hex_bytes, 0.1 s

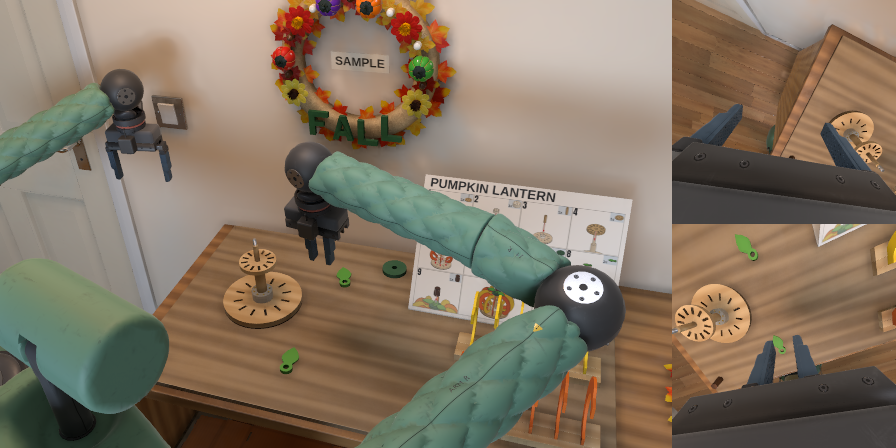R -65 783 1027, 4 100 8, 89 0 -45, 26. L -481 757 1327, 0 100 0, 99 0 -17, 110. Camera 1022, -3 57 82, 100 5 0

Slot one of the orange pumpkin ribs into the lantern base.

7A195E8308007EA7DCC45800802800800800800000
